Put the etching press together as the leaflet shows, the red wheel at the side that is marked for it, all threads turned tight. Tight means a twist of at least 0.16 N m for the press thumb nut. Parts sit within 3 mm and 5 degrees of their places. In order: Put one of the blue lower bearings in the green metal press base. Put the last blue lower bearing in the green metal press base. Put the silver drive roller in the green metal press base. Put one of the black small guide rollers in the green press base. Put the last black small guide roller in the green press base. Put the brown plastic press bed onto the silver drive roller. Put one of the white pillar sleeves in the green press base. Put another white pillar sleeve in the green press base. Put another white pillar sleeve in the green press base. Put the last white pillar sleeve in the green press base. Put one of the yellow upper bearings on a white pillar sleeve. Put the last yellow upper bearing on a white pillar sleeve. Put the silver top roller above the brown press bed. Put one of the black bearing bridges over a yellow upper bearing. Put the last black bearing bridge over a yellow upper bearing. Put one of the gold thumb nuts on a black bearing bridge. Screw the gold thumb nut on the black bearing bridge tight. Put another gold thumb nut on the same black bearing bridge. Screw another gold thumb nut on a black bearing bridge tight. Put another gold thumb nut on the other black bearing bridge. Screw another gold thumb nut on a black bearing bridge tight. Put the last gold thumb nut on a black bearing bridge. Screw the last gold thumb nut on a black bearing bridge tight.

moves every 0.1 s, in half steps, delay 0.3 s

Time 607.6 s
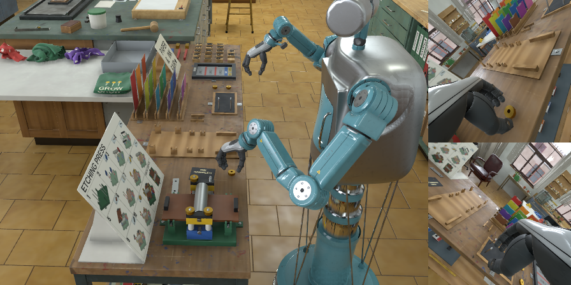C532 R543688685500600500400500504027t514526624i521568625m504568625e622682701 L515734573500600500590500457037t515479625i524427626m507427625e568703498

Lt502476492i498512496m499510496
Lt502477492i498513496m499511496
hold
Li498513496m500511496
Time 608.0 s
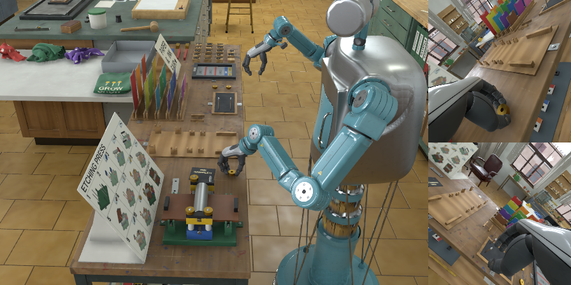C532 R543688685500600500400500504027t514526624i521568625m504568625e622682701 L515738573500600500590500457020t515469624i524435625m506434624e569704498

hold
hold
L500482500
L499460498
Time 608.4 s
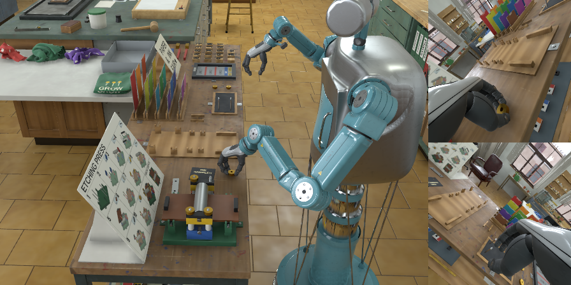C532 R543688685500600500400500504027t514526624i521568625m504568625e622682701 L515738573500600500590500457017t515468624i524436625m505436624e569704498

L495436491
L491418480
L479412454
L469414432
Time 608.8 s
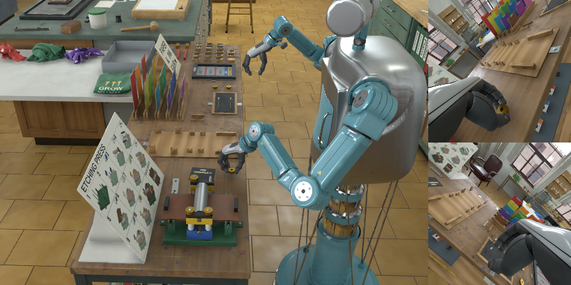C532 R543688685500600500400500504027t514526624i521568625m504568625e622682701 L515734573500600500590500457017t515468624i524436625m506436624e568703498

L463420418499502498500
L462428411
L461430410
L460432408
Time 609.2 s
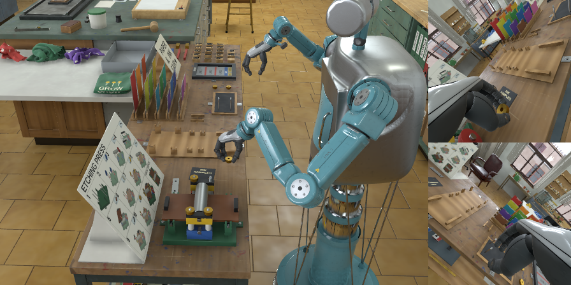C532 R543688685500600500400500504027t514526624i521568625m504568625e622682701 L510714562500600500590501457017t515468624i524436625m506436624e562695490

L460432408
L461442410
L465480421
L473522439
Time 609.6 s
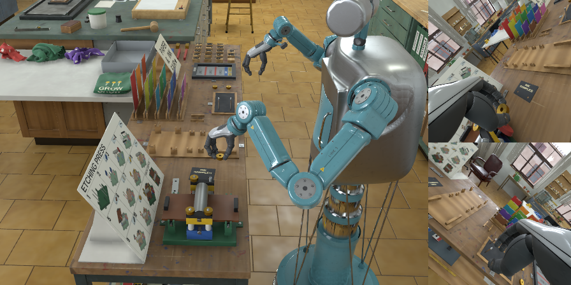C532 R543688685500600500400500504027t514526624i521568625m504568625e622682701 L503701545500600500590500456017t515468624i524436625m506436624e560688481

L485542465
L495540487
L499526498
hold
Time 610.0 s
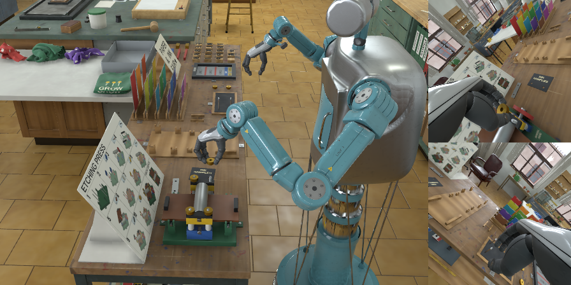C532 R543688685500600500400500504027t514526624i521568625m504568625e622682701 L495697527501600500590500456017t515468624i524436625m506436624e564683472

hold
hold
hold
hold
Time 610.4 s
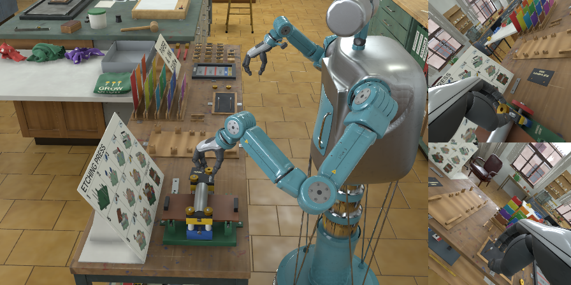C532 R543688685500600500400500504027t514526624i521568625m504568625e622682701 L495702526500600500590500456017t515468624i524436625m506436624e565684472

hold
L505510502501502502500
L508518502502502503500
L507518501502500503500
L502514499
L500512500
